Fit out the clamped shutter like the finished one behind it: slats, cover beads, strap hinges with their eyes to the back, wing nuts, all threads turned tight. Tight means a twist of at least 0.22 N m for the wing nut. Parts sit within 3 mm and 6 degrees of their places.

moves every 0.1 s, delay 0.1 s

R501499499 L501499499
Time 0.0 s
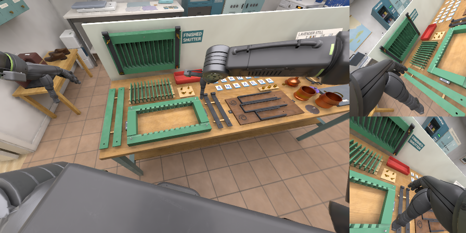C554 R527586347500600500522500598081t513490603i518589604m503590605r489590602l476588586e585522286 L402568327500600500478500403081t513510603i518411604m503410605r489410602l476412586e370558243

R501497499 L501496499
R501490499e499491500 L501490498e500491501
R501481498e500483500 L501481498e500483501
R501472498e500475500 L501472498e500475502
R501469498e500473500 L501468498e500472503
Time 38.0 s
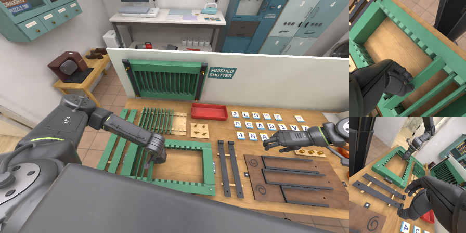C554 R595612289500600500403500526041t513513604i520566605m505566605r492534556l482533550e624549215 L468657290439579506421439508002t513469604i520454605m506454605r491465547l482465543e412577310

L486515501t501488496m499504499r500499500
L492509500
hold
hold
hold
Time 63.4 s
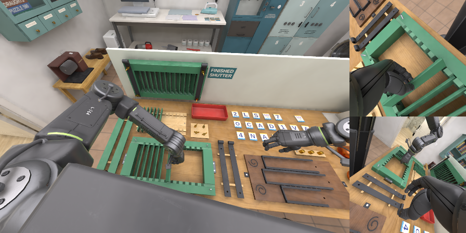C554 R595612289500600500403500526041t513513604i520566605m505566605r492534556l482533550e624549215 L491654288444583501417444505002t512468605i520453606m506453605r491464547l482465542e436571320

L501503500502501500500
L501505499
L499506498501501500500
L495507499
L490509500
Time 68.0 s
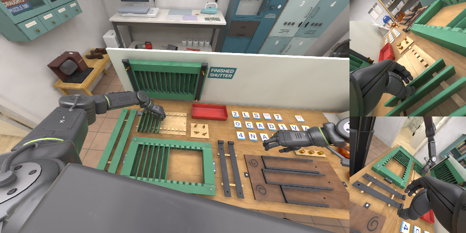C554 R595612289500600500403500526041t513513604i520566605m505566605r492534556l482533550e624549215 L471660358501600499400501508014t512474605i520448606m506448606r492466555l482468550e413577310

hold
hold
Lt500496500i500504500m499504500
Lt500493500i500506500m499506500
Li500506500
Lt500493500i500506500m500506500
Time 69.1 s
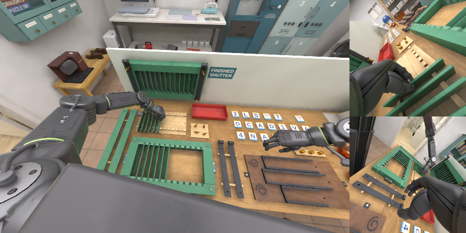C554 R595612289500600500403500526041t513513604i520566605m505566605r492534556l482533550e625549215 L471660358501600500400501508003t512469605i520453606m505453606r492466555l482467549e413577310

L504462489500500502500t501487495l501499498
L510458477500500505500r500500498l501500498
L517469461500500509500r500500498e487463504
L523484448500500512500r500500498l500500498e498466508
L527495439500500514500e508471511
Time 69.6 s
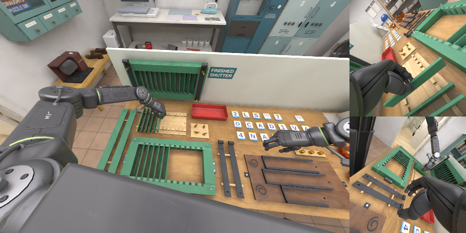C554 R596612289500600500403500526041t513513604i520566605m505566605r492534556l482533550e625549215 L474646351496600500400496508002t512468604i520453605m506453606r492466552l483467546e407566311

L529499436500500514500r500500498l500500498e518477514
L529499436500500514500e528481517
L528500436500500514500e533489517
L528500436500500515500r500499498l500499499
L528500437500500515500
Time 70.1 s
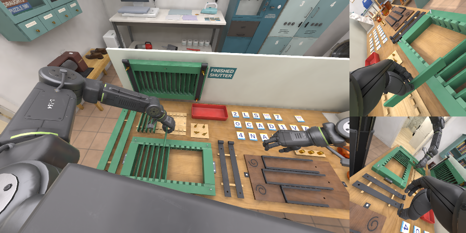C554 R595612289500600500403500526041t513513604i520566605m505566605r492534556l482533550e625549215 L486645325475597501404475509002t512468604i520453605m506453606r492466549l482467544e414556317

L528500437500499514500
L528500437500499514500
L528501437501499514500
L525504441500500513500r499499499l500499499e564516503
L513513459500500509500
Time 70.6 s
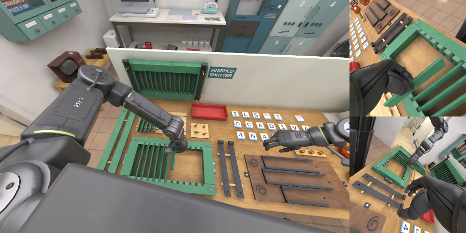C554 R595612289500600500403500526041t513513604i520566605m505566605r492534556l482533550e624549215 L498645297453589502412454508002t512468604i520453605m506453606r492466548l482466543e436560322

L500521479
L494519493
L494511499
hold
hold
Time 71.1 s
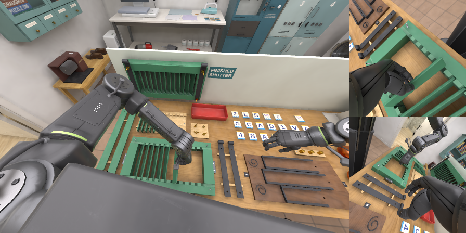C554 R595612289500600500403500526041t513513604i520566605m505566605r492534556l482533550e624549215 L500652287446584502416446508002t512468604i520453605m506453606r491465547l482465542e446566322

hold
L498501499502500501500
L495504500503499501500
L495505500503499501500
L496505500502500501500
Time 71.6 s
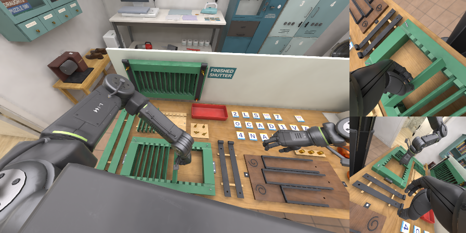C554 R595612289500600500403500526041t513513604i520566605m505566605r492534556l482533550e624549215 L499652287446584503416446507002t512468604i520453605m506453606r491465547l482465542e446567321

L498503501
L500503501502501500500
L501503501t502488496m499507496r500499500
L501504499502501500500
L498505498
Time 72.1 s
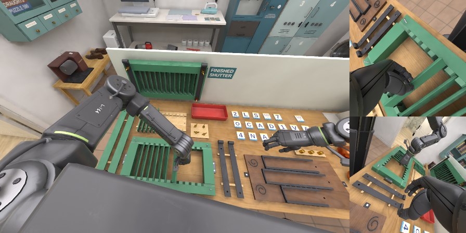C554 R595612289500600500403500526041t513513604i520566605m505566605r492534556l482533550e624549215 L499654288445583505417445506002t512468604i520453605m506453605r491465547l482465542e447568321

L495507498
L491510499
L488512500
L487513500
L488513500
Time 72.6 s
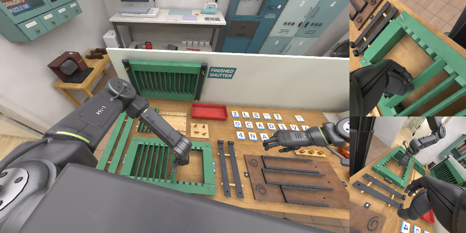C554 R595612289500600500403500526041t513513604i520566605m505566605r492534556l482533550e624549215 L497658288445583506417445506002t512468605i520453605m505453605r491464547l482465542e446570321

L492509500
hold
hold
hold
Lt501490497i499504499m500505498
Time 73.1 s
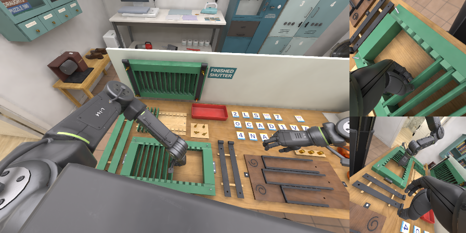C554 R595612289500600500403500526041t513513604i520566605m505566605r492534556l482533550e624549215 L494661288445583506417445506002t512468605i520453605m505453605r491464547l482465542e444572320

Lt500497499i500501499m500502499
Lt500501500i500499500m500499500
Lt500501500i500499500m500499500
Lt500502500i500498500m500498500
Lt500502500i500497500m500498500
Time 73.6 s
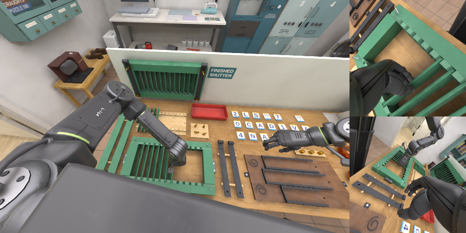C554 R595612289500600500403500526041t513513604i520566605m505566605r492534556l482533550e624549215 L494661288445583506417445506006t512470605i520452605m505452605r491464547l482465542e444572320

Lt500504500i500496500m500496500
Li500497500m500497500r500500501l500500501
Lt500502500r500501504l500502504
Lr500503504l500501503
L500498499r500502505l501502505
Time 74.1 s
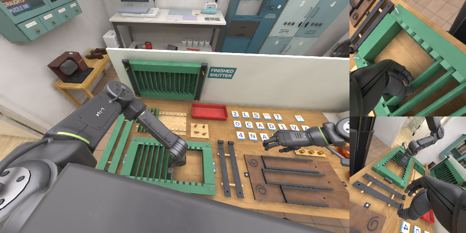C554 R595612289500600500403500526041t513513604i520566605m505566605r492534556l482533550e624549215 L494661288445583506417445506013t512474605i520448605m505448605r491464548l482465543e444572320

L507488499r500500503
L513477500500500499500r500500503l501501503
L512468507500500497500e504477506
L504467516500501495500r500500502l500500501
L489476533499500492500l500500501
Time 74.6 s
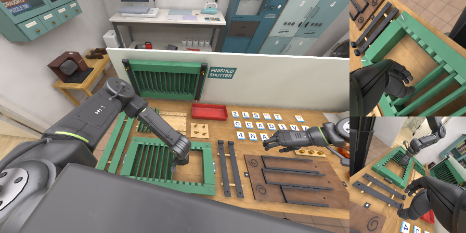C554 R595612289500600500403500526041t513513604i520566605m505566605r492534556l482533550e624549215 L497655289446584506416446506013t512474605i520448605m505448605r492466554l482468549e446568321

L477487547498500489500
L469495556498500486500
L467498559498501485500e439487488
L467499560499501485500e444493484
L468499560499500486500e452495483
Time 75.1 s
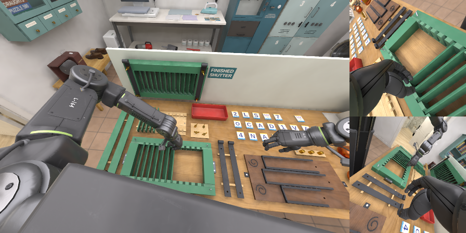C554 R595612289500600500403500526041t513513604i520566605m505566605r492534556l482533550e625549215 L490649308461592504408460508013t512474605i520448605m505448605r492466555l482468550e425558320

L467499560499500486500e462497484
L467499560499500485500
L467500560499501485500
L467500560499501485500
L467500559499501485500
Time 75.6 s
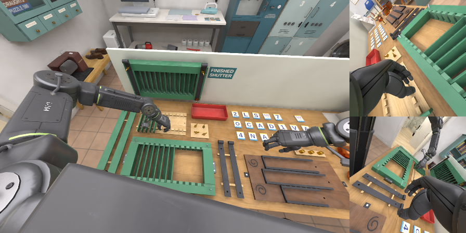C554 R595612289500600500403500526041t513513604i520566605m505566605r492534556l482533550e624549215 L477649335482598502402481509013t512474605i520448605m505448605r492466555l482468550e408558313

L468501557499500486500
L475512544499500488500
L483523530500500492500
L492529515500501496500
L497527505
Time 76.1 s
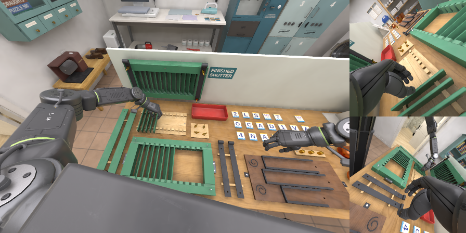C554 R596612289500600500403500526041t513513604i520566605m505566605r492534556l482533550e625549215 L465653357501600499400501509013t512474605i520448605m505448605r492466555l482468550e407571309

L500518499
L501509498501500500500
hold
hold
hold
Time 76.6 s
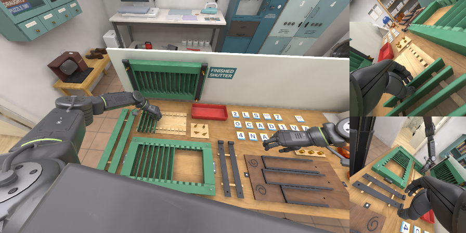C554 R595612289500600500403500526041t513513604i520566605m505566605r492534556l482533550e625549215 L465660358502600499400502509013t512474605i520448605m505448605r492466555l482468550e411577309

hold
hold
hold
L499499499
hold
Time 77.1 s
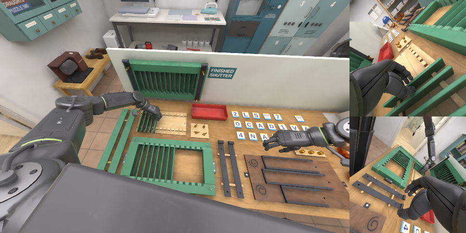C554 R595612289500600500403500526041t513513604i520566605m505566605r492534556l482533550e625549215 L465660358502600500400502509013t512474605i520448605m505448605r492466555l482468550e411577309

Lt500493500i500505500m500505500
hold
Li500505500m500505500
Lt501493500i499506500m500506500
Lt501495498i499502499m500502499
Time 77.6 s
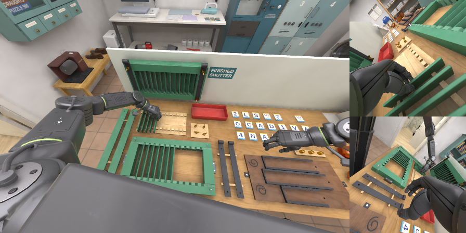C554 R595612289500600500403500526041t513513604i520566605m505566605r492534556l482533550e625549215 L465660358502600500400502509005t512469605i521452606m506452606r492466555l482468550e411577309

Lt501490496i499503498m499503498r500500499l500499499
L499493499t502485494i498505497m499505496r500500497l501500498e499493503
L500481499
L502467495500500501500t501488496i499507498m500506497l501500498
L507457487500500503500r500500498l501500498
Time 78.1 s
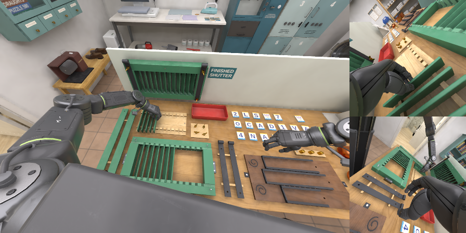C554 R595612289500600500403500526041t513513604i520566605m505566605r492534556l482533550e625549215 L465658358502600500400502509003t512467605i520452605m505452605r492466553l482467548e410575309

L515461474500500506500r500500498
L525475460500500509500r500500498l500500498e492469504
L532490450500500511500e502472508
L535497445500500512500r500500498l500500498e514473514
L536499443500500512500e523476517
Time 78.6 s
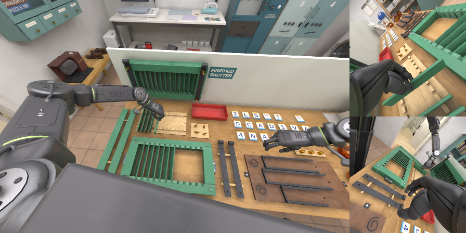C554 R596612289500600500403500526041t513513604i520566605m505566605r492534556l482533550e625549215 L472645347492600500401492509002t512468605i521453605m506452605r492466550l482467545e405561311

L536499442500500512500e526486516
L536499442500500513500t502487495r500499498l500499499e531495516
L535500443500499513500
L535500444501499513500
L535500444501499513500
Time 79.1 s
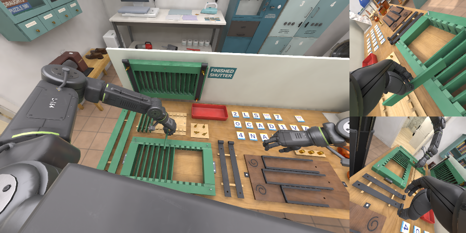C554 R595612289500600500403500526041t513513604i520566605m505566605r492534556l482533550e625549215 L487645322472596501404472509002t512468605i521453605m506452605r492465548l482467544e416555318

L536500443501499512500
L536500443500499512500
L535501444500499512500e566513505
L534503445500500512500e567515500
L524509456500500510500e550525494
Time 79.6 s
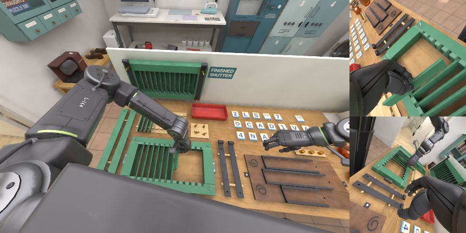C554 R595612289500600500403500526041t513513604i520566605m505566605r492534556l482533550e624549215 L502645298454589502412454508002t512468605i521453605m506452605r492465548l482466543e440560323

L508519473e522530492
L496521489e502525493
L493515498
hold
hold
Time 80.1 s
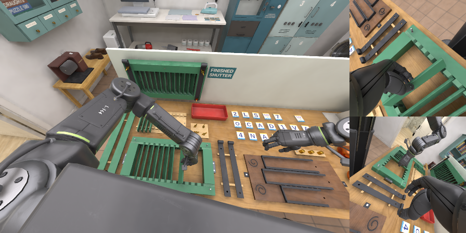C554 R595612289500600500403500526041t513513604i520566605m505566605r492534556l482533550e624549215 L507652286446584502416446508002t512468605i521453605m506452605r492465548l482466543e451570320

hold
hold
L497502500501498501500
L495504500502496502500
L495505500
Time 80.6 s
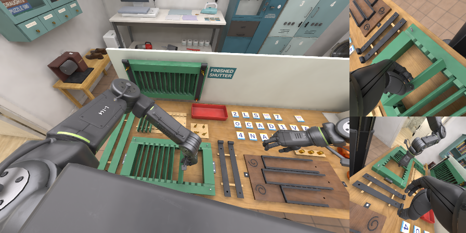C554 R595612289500600500403500526041t513513604i520566605m505566605r492534556l482533550e624549215 L507652287446584502416446507002t512468605i521453605m506452605r492465548l482466543e451570320

L497504500
L499503501502500500500
L501503501e499508498
L501503500502501500500e498511497
L501505499e497513496
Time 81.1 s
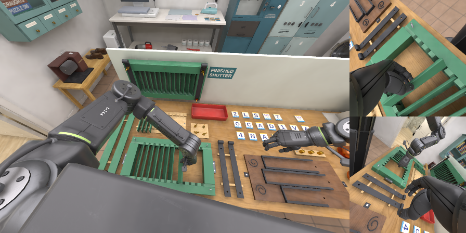C554 R595612289500600500403500526041t513513604i520566605m505566605r492534556l482533550e624549215 L506654287445583502417445504002t512468605i521453605m506452605r492465548l482466543e451572320

L498505499501501499500e497510496
L495507498
L490510499
L487513500
L486514500
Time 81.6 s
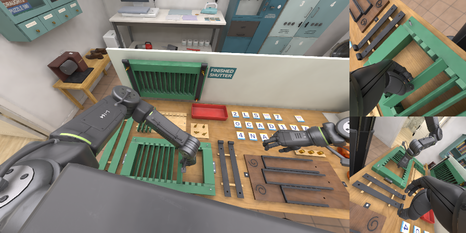C554 R595612289500600500403500526041t513513604i520566605m505566605r492534556l482533550e624549215 L505657287445584504416445504002t512468604i521453605m506452605r492465548l482466543e449576318

L488513500
L492508500
L496504500
hold
hold
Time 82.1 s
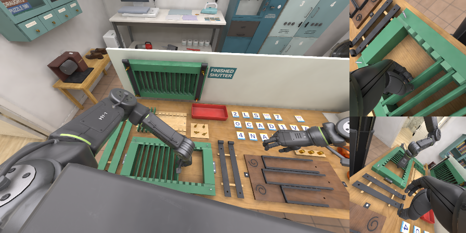C554 R595612289500600500403500526041t513513604i520566605m505566605r492534556l482533550e624549215 L501662287445584504416445504002t512468605i521453605m506452605r492465548l482466543e446578318

Lt501491497i499504498m499504498r500499499l500499500
Lt500497499i500501499m500501499r500499500
Lt500501500i500499500m500499500r500501500l500501500
Lt500501500i500498500m500498500r500501500l500501500
Lt500501500i500498500m500498500
Lt500502500i500497500m500497500
Lt500504499i500496500m500497500
hold
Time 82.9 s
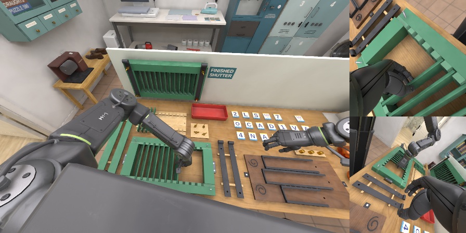C554 R595612289500600500403500526041t513513604i520566605m505566605r492534556l482533550e624549215 L501662287445584504416445504009t512471605i521450605m506449605r492466547l482467543e446578318

Lt501502500r500500503l500500502
Lr500501503l501500503
L500498499r500501506l500499504
L507489499i499500500l501500504
L513478499
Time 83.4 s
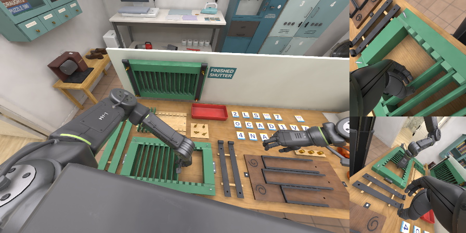C554 R595612289500600500403500526041t513513604i520566605m505566605r492534556l482533550e624549215 L502661287445584504416445504013t513474605i521448605m505448605r492467552l482466547e446578318

L511468505500500499500r500500502l501501502
L503465513500500497500l500500501
L487474528500501493500l500500501
L472486542499501490500r500499501l500500501e448476504
L463495551499501488500
